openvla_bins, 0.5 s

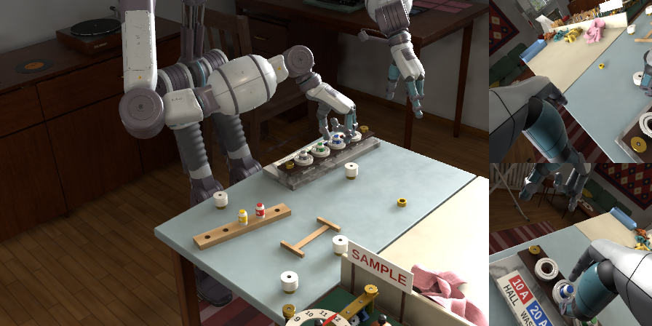R 268 -78 1716, 6 86 50, 89 18 -42, 23, tips 21 28 153, 22 88 155, 9 54 92. L 466 -174 1728, 6 86 51, -39 -45 80, 84, tips 22 13 152, 22 -129 153, 9 -54 93. Base. Camera 1673, -6 -86 -51

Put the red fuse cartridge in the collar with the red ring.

109 118 95 128 128 128 46 128 128 128 128 128 128 128 128 129 128 128 128 128 128 128 182 128 128 128 128 128 128 128 128 128 128 128 128
